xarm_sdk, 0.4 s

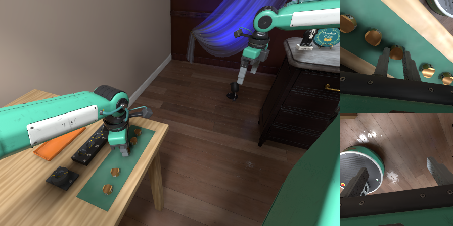R 409 -523 146, 0 0 -100, 0 -100 0, 110. L 553 6 24, 0 0 -100, -78 62 1, 25. Camera 194 144 502, 53 -52 -67, -71 -70 -1
right.set_servo_cartesian([408.7, -523.2, 145.8, -179.9, 0.1, 0.0])
right.set_gripper_position(850)
left.set_servo_cartesian([552.9, 5.5, 24.1, 179.7, 0.0, -128.4])
left.set_gripper_position(190)

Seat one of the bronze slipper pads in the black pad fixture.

right.set_servo_cartesian([408.6, -523.1, 145.9, -179.9, 0.1, -0.1])
left.set_servo_cartesian([557.2, 5.5, 40.1, 179.9, 0.2, -124.3])
left.set_gripper_position(0)
